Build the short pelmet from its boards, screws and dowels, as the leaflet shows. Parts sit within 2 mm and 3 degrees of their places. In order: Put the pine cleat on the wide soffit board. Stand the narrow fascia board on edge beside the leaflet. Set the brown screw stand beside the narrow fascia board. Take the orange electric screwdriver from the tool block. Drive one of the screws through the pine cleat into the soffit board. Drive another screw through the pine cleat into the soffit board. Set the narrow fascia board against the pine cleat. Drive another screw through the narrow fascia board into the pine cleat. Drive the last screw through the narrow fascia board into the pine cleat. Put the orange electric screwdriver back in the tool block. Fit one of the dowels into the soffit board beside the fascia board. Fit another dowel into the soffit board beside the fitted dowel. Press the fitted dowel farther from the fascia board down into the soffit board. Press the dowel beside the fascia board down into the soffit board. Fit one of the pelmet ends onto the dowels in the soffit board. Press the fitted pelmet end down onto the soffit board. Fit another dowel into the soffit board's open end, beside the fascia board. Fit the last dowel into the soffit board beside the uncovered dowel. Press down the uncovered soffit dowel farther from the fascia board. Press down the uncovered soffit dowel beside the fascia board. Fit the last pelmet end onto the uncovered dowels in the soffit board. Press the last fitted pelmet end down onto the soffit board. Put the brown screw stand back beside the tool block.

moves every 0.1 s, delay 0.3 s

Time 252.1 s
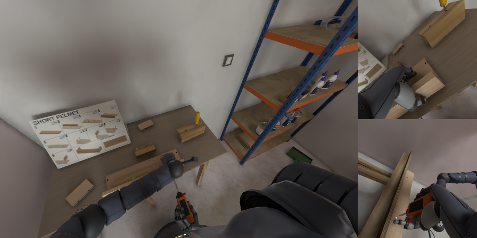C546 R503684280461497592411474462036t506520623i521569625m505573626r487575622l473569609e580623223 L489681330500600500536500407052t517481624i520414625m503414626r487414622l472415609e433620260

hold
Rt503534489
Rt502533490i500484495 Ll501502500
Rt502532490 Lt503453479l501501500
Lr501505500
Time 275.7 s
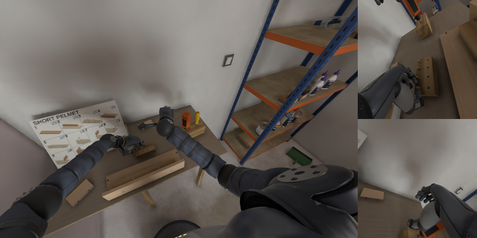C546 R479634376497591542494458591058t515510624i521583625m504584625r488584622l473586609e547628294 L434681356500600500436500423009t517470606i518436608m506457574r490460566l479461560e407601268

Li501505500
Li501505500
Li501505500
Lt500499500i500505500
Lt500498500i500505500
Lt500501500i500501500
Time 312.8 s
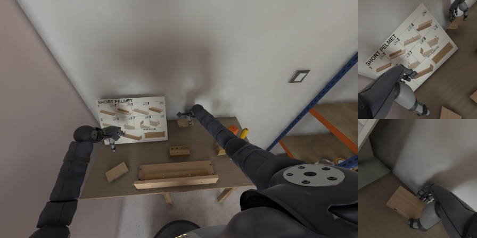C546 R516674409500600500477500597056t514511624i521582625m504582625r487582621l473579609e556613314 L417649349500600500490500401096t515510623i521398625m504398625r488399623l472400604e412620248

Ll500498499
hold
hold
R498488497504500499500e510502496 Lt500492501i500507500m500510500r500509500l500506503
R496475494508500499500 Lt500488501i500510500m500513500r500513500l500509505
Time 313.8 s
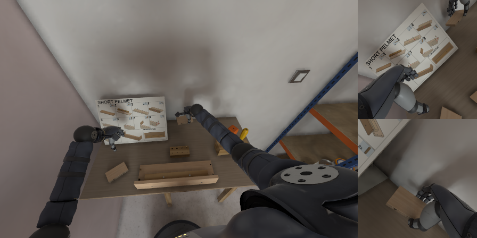C546 R513656406503598522478479595056t514511624i521582625m504582625r487583621l473579609e564617308 L417649349500600500490500401069t515496624i521411625m504412625r487410621l472405607e412620249

R486459481518501498500 Lt500499500i500501500m500500501r500507500l500510500
R481467475518501498500 Lt500496500i500502500m500501500r500506500l500509500
R476476469518501497500e493516478 Lt500499500i500503500m500503500l500503500
R472488463518500497500e489518473 Lt500496500r500503500l500504500
R468496459518500498500e484520467 L501498500t500496500m500505500l500502500
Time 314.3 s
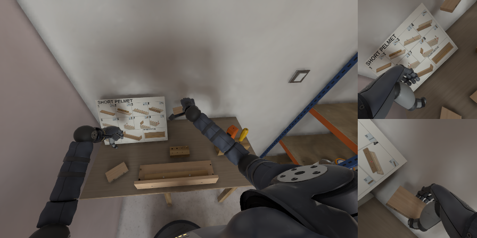C546 R507634398507586551478452585056t514511624i521582625m504582625r487583621l473579609e567623298 L417649349500600500490500401050t515486624i521421625m504421626r487423621l473421609e412620248

R466500457518501498500e481518465 L507492501499500498500m501500500e495495504
R466502457518501497500t502522497i499489499r501497500e481515468 L514485501497501496500t500493499i500504500m500501500e491490508
R467502457518501497500e482511472 L520476502495501494500t500499500i500501500e494488515
R466503457518500497500e486506484 L527470504494501493500t500495500i500503500m500503500e495484520
R467503458518500498500e488502495 L532466505494502492500t500502500i500498500m500501500e492478522
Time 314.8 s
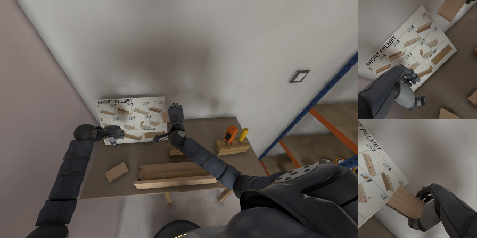C546 R490630376511563577476427564056t515511624i521582625m504582625r487583621l473579609e558632282 L421645349503600498489498401039t515480624i521427625m504426625r488426621l473424609e410618250

R468502459518501498500e483502496 L532465504493502491500e492476523
R467502459518501498500 L531464503493501491500m500499500e494475524
R468502461517500497500 L531465503493501491500e501478524
R475501469513500498500 L531470502493501492500e507482522
R484501479509500499500 L530478501494501493500e505483517
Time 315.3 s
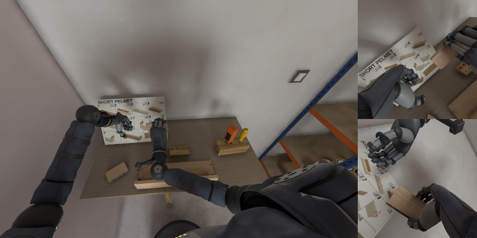C546 R471631353514533593473410536057t515511624i521582625m504582625r488582622l473579609e549635275 L438627351518597485485488402038t515480624i521427625m504427625r488426621l473424609e406606262

R493500490505500499500 L522495499497501495500e501493506
R498500497 L511510497
Rt500523497 L503511497
L500504499500500500500
hold
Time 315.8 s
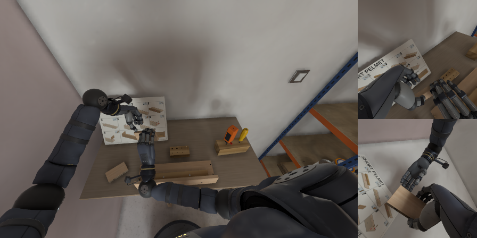C546 R463630343515518597471407522057t515511624i521582625m504582625r488582622l473579609e542635274 L451620350527593477482481403038t515480624i521426625m504427625r488426621l473424609e408601268

hold
hold
hold
R501500500
R501501501
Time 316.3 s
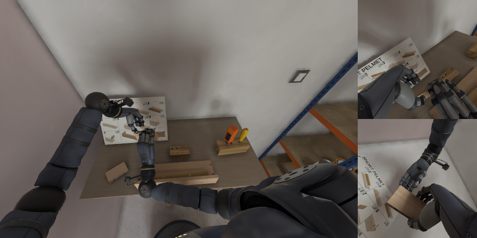C546 R463630343515518597471407522056t515511624i521582625m504582625r488582622l473579609e542635274 L451621350527593477482481403038t515480624i521427625m504427625r488426621l473424609e408602268

hold
hold
hold
L502506498500500501500
L504512496500499502500
L505514495
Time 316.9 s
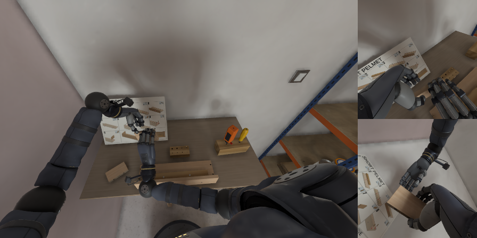C546 R463631344515518597471407522056t515511624i521582625m504582625r488582622l473579609e542635274 L451621350527593477482481403038t515480624i521427625m504427625r488426621l473424609e409602268

L505513496
L504512497501500501500
L503511497
L501507498500500500500
hold
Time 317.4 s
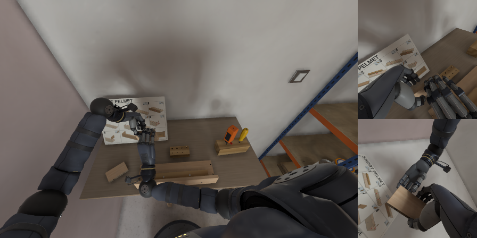C546 R463631344515518597471407522056t515511624i521582625m504582625r488582622l473579609e542635274 L453627348526594477483481403038t515480624i521426625m504427625r488426621l473424609e409605266

Rt499523496i501489499m500493498r500498500
hold
Lt500497500i500504500m500504500r500504500l500504500
Lt500489500i500512500m500512500r500512500l500512500
Lm500512500r500512500l500512500
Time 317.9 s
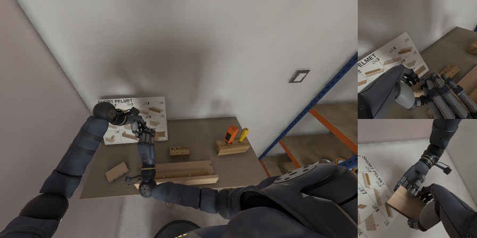C546 R463631344515518597471407522056t515511624i521582625m504582625r488583622l473579609e542635274 L454629348525594478483481403038t515480624i521427625m504427625r488426621l473424609e410606265

Lt500490500i500512500m500512500r500512500l500511500
Lt500492500i500506500m500505500r500505500
Rt501522497i499489499m500492499 Lt500498500i500504500m500504500r500504500
Lt500495498i500505498m500502498r500506500l500506500
Lt502480492i500513495m500507497
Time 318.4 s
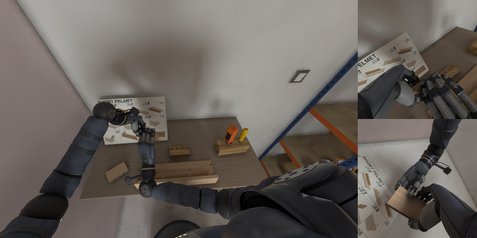C546 R463631344515518597471407522056t514511624i522582625m504583625r488583622l473579609e542635274 L454629348525594478483481403013t515468624i521440626m504441626r487441622l472439609e410606265

Lt504467484i499519492m500510495r501505498
Lm500509496r501506497
Rt502522497 Lt504467484i499518492m501509496l500502500
Lt504469486r500505498
R500499499 Lt503472488i500517493m501508497
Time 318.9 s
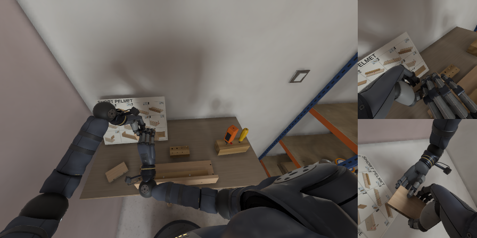C546 R463631344515518597471407522056t514511624i521582625m504583625r488583622l473579609e543635274 L454629348525594478483481403009t515466623i520442625m503443625r488444622l472445609e410606265

Rt501516499i500492500m500494499r500498500 Lt502476490i499515494m500507497r501504498
Rt500506500i500497500m500498500r500499500 Lt501478492i499513495m500506498r501504499
Rt500499500i500501500m500501500r500501500l500501500 Lt501480493i499512496m500505498r501503499
Rt500498500i500502500m500502500r500503500l500503500 Lt501482493i499511496
Rt500497500i500504500m500504500r500504500l500504500 Lt500483494i499510496m500504498
Rt500497500i500505500m500505500r500505500l500505500 Lt500485495
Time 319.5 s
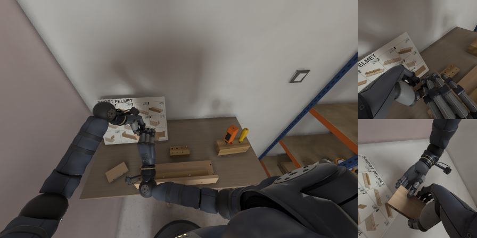C546 R463631344515518597471407522059t514509624i521583626m504583625r488583622l473579609e543635274 L454629348525594478483482403010t516467624i522442625m504443625r488444622l472446609e410606265

Rt500489500i500511500m500511500r500511500l500513498
Rt501491500i500508500m500508500r500509500 Lt500483495
Rt501494500m500506500 Lt500482494
Rl500502500 Lt501480493i499511496
hold
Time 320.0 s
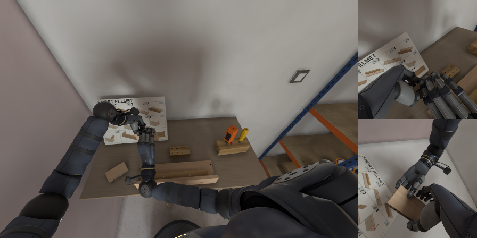C546 R463631344515518597471407522080t515499624i521594626m504594625r488595622l473593607e542635274 L454629348525594478483481403010t516468624i522442625m504443625r488444622l472446609e410606265

Rl500501500 Lt500481493
hold
Rl500501499
hold
R500500498
R498498489
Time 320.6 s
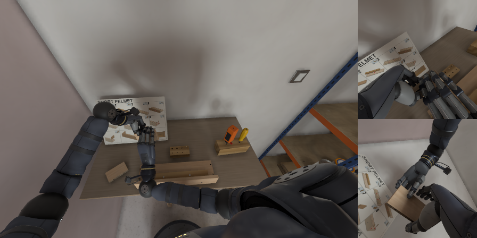C546 R463631344515518597471407522081t515498624i521594626m504595625r488595622l473595607e542635274 L454629348525594478483481403010t516467624i522442625m504443625r488444622l472446609e410606265

R497496479
R496495475
R497495477
R498497486
hold
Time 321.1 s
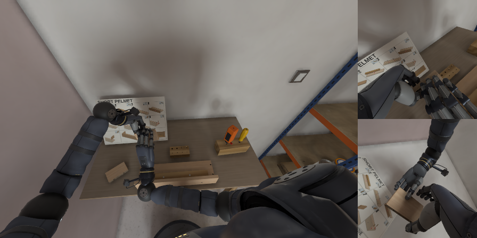C546 R462630337515518597471407522081t515498624i521594626m504595625r488595622l473592608e542636270 L454629348525594478483481403010t516467624i522442625m504443625r488444622l472446609e410606265

hold
hold
R502500494499501501500 L500502498501504500500
R506500488496501501500 L499505495502508500500
R515503493491500503500 L498508492503512500500
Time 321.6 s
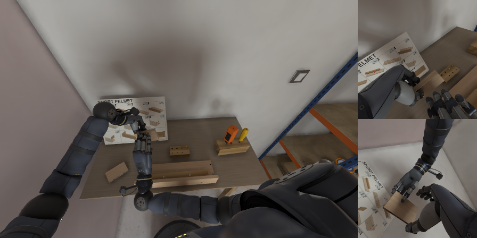C546 R462629333515518597471407522081t515498624i521594626m504595625r488595622l473592608e542636268 L454629348525594478483481403010t516467624i522442625m504443625r488444622l472446609e410606265

R525507503488500504500 L497509491504516501500
R531509509485500505500 L498510491505518501500
R533510510484500505500 L498511492505518500500
R533510509484500505500 L497511491505518500500
R532510508484500505500 L497511490505518501500
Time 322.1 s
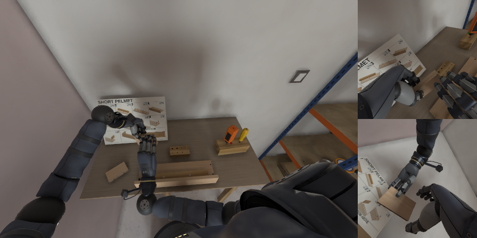C546 R470631331514533593475410536081t515498624i521594626m504595625r488595622l473592608e551637263 L453633345519596478463486408010t516467624i522442625m504443625r488444622l472446609e407608262

R532511508484500506500 L496511489504518501500
R533511509484500505500 L497511490504518500500
R533510510484501505500e527494499 L497511491505519500500
R533510510484501505500 L497511490505519501500
R533511510484500505500 L497511490504518501500
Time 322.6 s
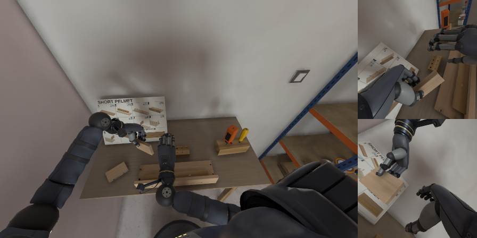C546 R488639336509562578484424563081t515498624i521594626m504595625r488595622l473592608e567635258 L450640339511598482434493425010t516467624i522442625m504443625r488444622l472446609e405609258

R532511509485500505500 L497511490504518501500
R531510509485501505500 L496511490505518501500t499481493i499512496m501504499r500503498
R529510508486501505500e526487508 L496511490505518500500
R522508506489500504500 L497511490504518500500
R515506504492500502500 L497511490504518501500t499482494
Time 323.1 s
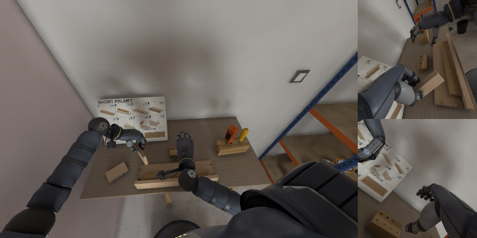C546 R506645340502583556491445583081t515498624i521594626m504595625r488595622l473592608e582630259 L448646334504599488412498453010t516467624i522442625m504443625r488444622l472446609e403609256

R508503502496500501500 L496511490505518501500t498483494i499511496r500502499
L495512490505518501500
L496519489504516501500t498485495i499510496m500503499
L498525490503514500500t499485495
L499527492502508500500
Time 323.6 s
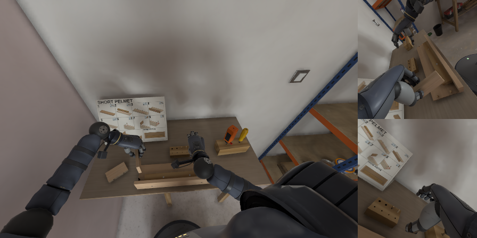C546 R515649342497591542494458590081t515498624i521594626m504595625r488595622l473592608e589626261 L446653329500600497401500486010t515467624i521442626m504443625r487444621l472446609e402610255

L500523496i499509497
L500513498
hold
hold
hold
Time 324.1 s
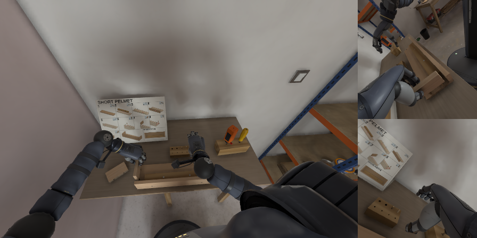C546 R514649342497590542494457590081t515498624i521594626m504595625r488595622l473592608e589626261 L445666325499600501400499502010t515467624i521442626m504442625r487443621l472446609e404612253

L500500500
L500501498498500499500
L500503494496500498500
L499505494497500498500
L499507496
L500508499
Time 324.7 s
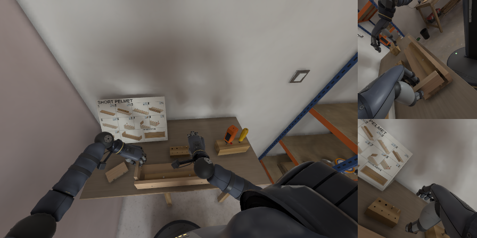C546 R514649342497590542494457590081t515498624i521594626m504595625r488595622l473592608e589626261 L445666324500600499400500502010t515467624i521442626m504442625r487444621l472446609e404613253

L501508500
L501508500
L500510499t499484495i500511496
L500510499
L500508500t500483494m500504499
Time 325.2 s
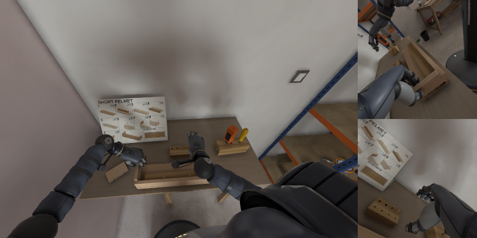C546 R514649342497590543494457590081t515498624i521594626m504595625r488595622l473592608e589626262 L445669323502600497400502502010t515467624i521442626m504442625r487444621l472446609e405613253

hold
hold
L500501499
L500496499
L500492500
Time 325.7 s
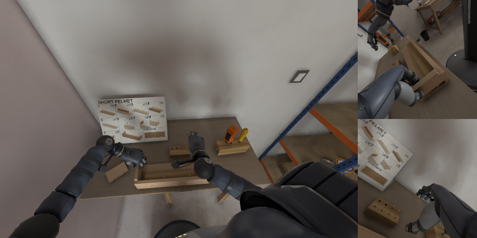C546 R514649342497590543494457590081t515498624i521594626m504595625r488595622l473592608e589626262 L445671324502600497400502502010t515467624i521442625m504443626r487444621l472446609e405614253

L500489501
L500487504t500485495r501501500
L499489506
L499493505t500486495i499510496
Lt500486496
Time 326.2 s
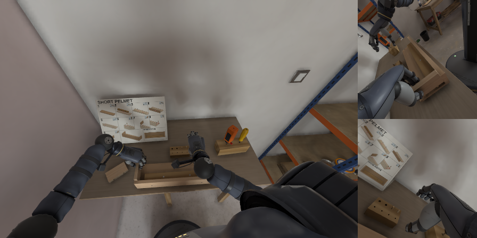C546 R514649342497590542494457590081t515498624i521594626m504595625r488595622l473592608e589626261 L445667323502600497400502502010t515467624i521442626m504442626r487444621l472446609e405613253

Lt500487496
Li499509497
hold
hold
L500498500
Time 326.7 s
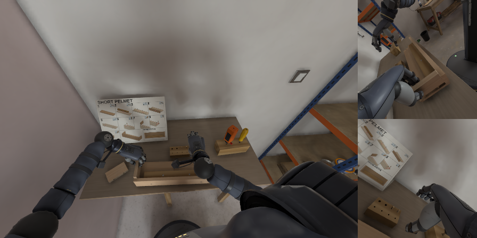C546 R514649342497590542494457590081t515498624i521594626m504595625r488595622l473592608e589626261 L445666325502600497400502502010t514467624i521442626m504442626r488443621l472446609e405612254

L501498501
hold
L500498500
Lt502487496r500501500
Li500508497
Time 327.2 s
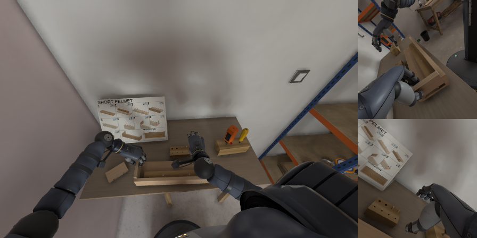C546 R514649342497590542494457590081t515498624i521594626m504595625r488595622l473592608e589626261 L445666325502600497400502502011t514468624i520442626m504442626r488443622l472446609e405612255

hold
Lr500502499
L500497499
L500496499
L500497500
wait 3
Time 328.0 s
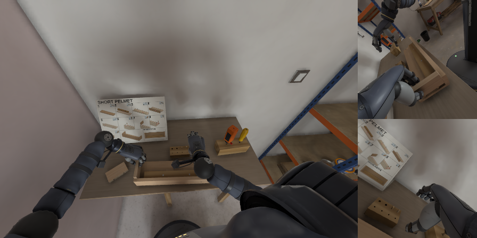C546 R514649342497590542494457590081t515498624i521594626m504595625r488595622l473592608e589626261 L445665325502600497400502502011t515468624i521442626m504442626r488443622l472446609e405612255

hold
L499499503498500499500
L499499507496501499500
L499499509496501499500t502485496i500511497m500507497r500501500l500501500
L499499508496500499500
hold
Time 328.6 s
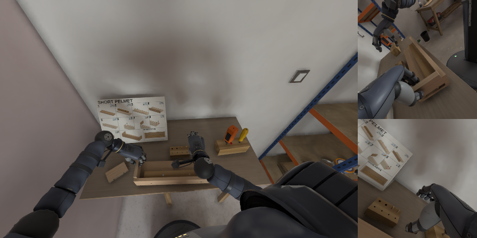C546 R514649342497590543494457590081t515498624i521594626m504595625r488595622l473592608e589626261 L445666326503600495400503503011t515467624i521442626m504442626r488443622l472446609e407611258

L499498501t502486496i499510496m501506497r500502499
Lt502489497i499508497m501505498
Lt501492498i499506498m500504498r500501500
Lt501493498i500505498
Lt501494498m500503498
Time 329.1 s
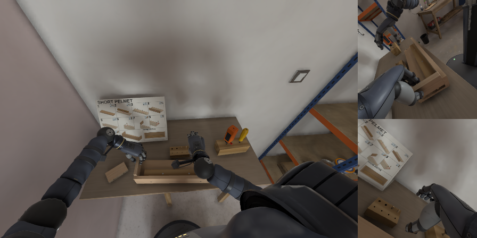C546 R514649342497590542494457590081t515498624i521594626m504595625r488595622l473592608e589626261 L445666328504599490400504503010t515468624i521442626m504443626r488443622l472447609e409609261

Li500504499
Lt501491498r500502499
L500498499498499499500t501488497i499506498m500503499
L499498499496498498500t501486496i499507498
L500501500t501488497
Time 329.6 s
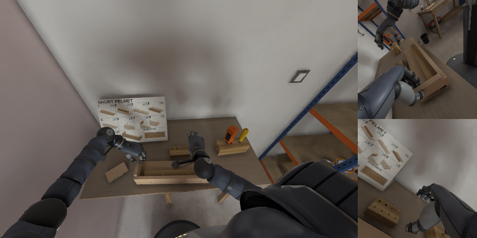C546 R514649342497590542494457590081t515498624i521594626m504595625r488595622l473592608e589626261 L445666329504599490400504503011t515469625i521443626m504443625r488443622l472447609e409609261

L500504500498499500500t501489497i500506498
L500505500t501491497i500505498
L499505499t501492498i500504498r500501500
L499505499500500500500
L500505499t501488497i500505498
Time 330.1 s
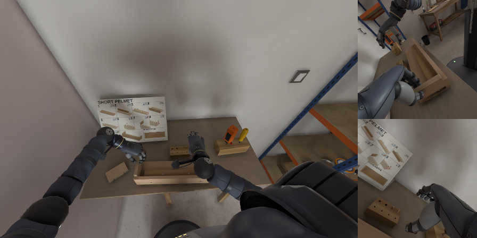C546 R514649342497590543494457590081t515498624i521594626m504595625r488595622l473592608e589626262 L445667329506599486400506500011t515469625i521443626m504443626r487443622l472447609e410608263

L500506499t502485496i500507498m500504499r500502499
L499508499t502483495m500504498
L499510499t501484495i499508498
L500511498t501486496i499507498
L500510498
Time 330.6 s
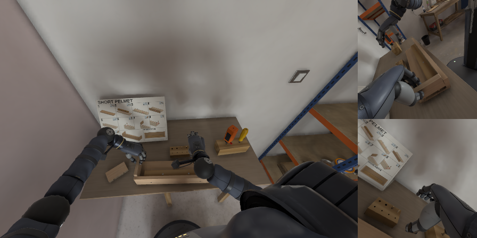C546 R514649342497590543494457590081t515498624i521594626m504595625r488595622l473592608e589626262 L445667329506599486400506500010t515468624i521443625m504443626r487443622l472447609e411609263

hold
Lt500488497
Li500506498
Lm501503499r501501500
L500501499t500488497
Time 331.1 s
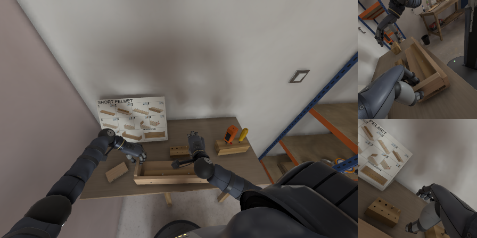C546 R514649342497590543494457590081t515498624i521594626m504595625r488595622l473592608e589626262 L444669329506599486400506501010t515469625i521443626m504443625r487443622l472447609e411609264

L500496499t500489497
L500492499m500503499
L499489500i500505498
L499488503t500490497
L500490506
L500493506t501491497
hold
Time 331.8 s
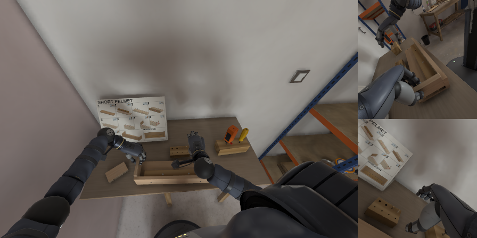C546 R514649342497590542494457590081t515498624i521594626m504595625r488595622l473592608e589626261 L444666328506599486400506500011t515468625i521442626m504443626r488443622l472447609e410608263

Lt501489497i499506498
Lt501488497i499507498r500503499
Lt501486496i499508497m500505498
hold
L499499500t501488497i500507498
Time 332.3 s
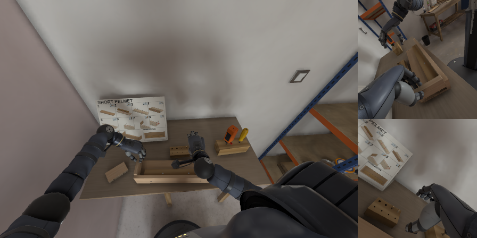C546 R514649342497590542494457590081t515498624i521594626m504595625r488595622l473592608e589626261 L444665330506599486400506500011t515468624i521442626m504442626r488442622l472447609e411607264

hold
Lt502489497m500504498
Lt501490497i499506498
Lt501492498i499505498r500502499
Lt501494498i499504498m500503498
L500494503
L500488506t501493498
L500490505t501489497i500505499m501504499
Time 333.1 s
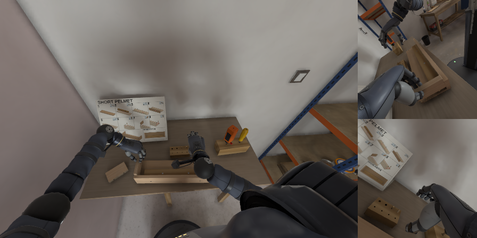C546 R514649342497590542494457590081t515498624i521594626m504595625r488595622l473592608e589626261 L444665330506599486400506501011t515468625i521442626m504442626r487442622l472447609e411607264

L500497501t500495499i500501500m501500500r500499500l501493500
L500500500t500497499i500501499
Lt499504502i501496501m500497501r500498500l500494500
Ll500498500
hold
